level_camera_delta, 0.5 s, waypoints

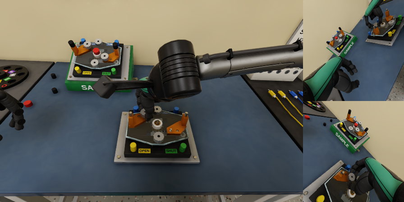R 2 300 276, 0 100 2, -26 -2 96, 24, tips 16 28 123, 24 67 125, 5 66 124, -10 43 56, -22 42 51. L -287 271 183, 0 100 0, -41 0 -91, 21, tips 15 -28 125, 24 -65 126, 6 -64 126, -10 -40 66, -22 -39 60. Base. Head -16 32. Camera 379, 4 69 73, 100 -6 0

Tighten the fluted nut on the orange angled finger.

R501500501500386501503t500499500i500501500m500501500r500499501l500499501 L500500500500500500501t500501500r500500499l500500500 B500500500 E499500
